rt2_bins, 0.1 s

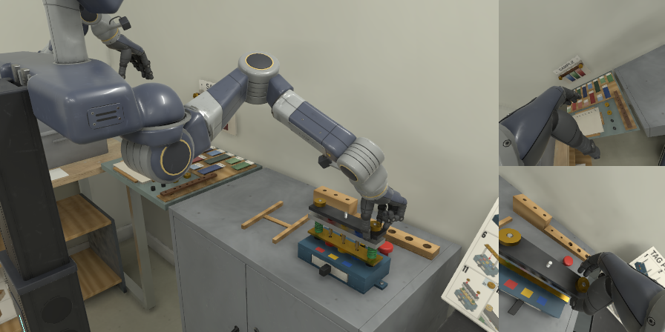R 488 -423 1042, 0 0 -100, 100 2 0, 50, tips 15 14 124, 24 79 125, 6 80 126, -10 40 66, -21 39 60. L 323 330 1303, 0 -1 -100, -97 -26 0, 96, tips 15 12 123, 21 -106 124, 4 -106 125, -13 -107 122, -28 -104 102. Base. Camera -254 -840 1555, 60 69 -40, 74 -67 -2

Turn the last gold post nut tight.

0 127 128 128 128 128 128 122 128 128 128 128 128 128 128 128 128 128 128 128 128 128 128 128 128 128 128 128 128 0 128 128 128 128 128 128 128 128 128 128 128 128 128 128 128 128 128 128
